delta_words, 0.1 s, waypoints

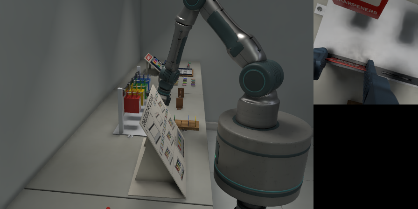R -6 571 1340, -29 96 4, 12 -1 99, 69. Base. Camera 611, 0 34 94, 100 -1 0

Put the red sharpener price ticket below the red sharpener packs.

R down 1 tipaway 0 open 14 B500500500
